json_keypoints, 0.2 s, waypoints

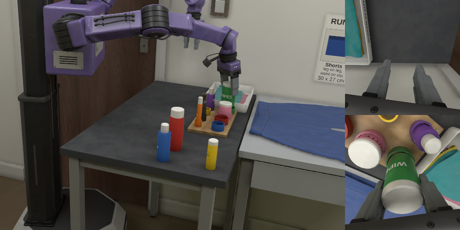R 658 -85 105, 19 9 -98, -42 91 0, 55. L 518 244 212, 0 0 -100, -88 47 0, 40. Base. Camera 368 -1539 517, 5 94 -34, 100 -2 7
{"right": {"points": [635.5, -96.1, 222.7, 674.3, -119.2, 105.3, 642.5, -50.9, 105.5]}, "left": {"points": [517.4, 244.5, 331.8, 491.2, 258.4, 211.7, 544.2, 230.2, 211.9]}, "base": [0.0, 0.0, 0.000]}

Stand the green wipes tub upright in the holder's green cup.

{"right": {"points": [636.7, -97.0, 220.5, 675.0, -118.9, 103.1, 644.3, -53.0, 103.3]}, "left": {"points": [516.9, 244.5, 332.1, 490.8, 258.5, 212.0, 543.8, 230.3, 212.2]}}
